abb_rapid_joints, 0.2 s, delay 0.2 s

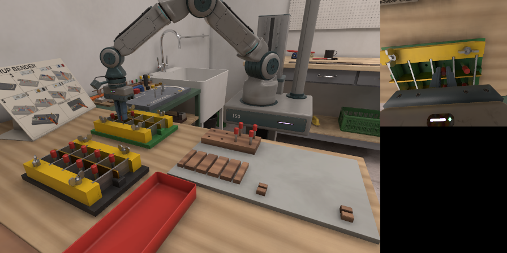R joints 34 47 -22 82 19 55 -60, 463 -442 74, 0 0 -100, -1 -100 0, 12. Torso joints 504. Base. Camera 1043 167 371, -81 -43 -40, -46 89 -3
MoveAbsJ [34.1,46.8,-21.7,81.9,19.1,55.0,-59.8], vmax, fine, tool0;
g_MoveTo 12.4;
Set_torso [504.4];
Set_base [0.0,0.0,0.0];

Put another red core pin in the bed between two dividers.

MoveAbsJ [34.1,46.8,-21.6,82.1,19.2,54.7,-59.9], vmax, fine, tool0;
g_MoveTo 28.4;
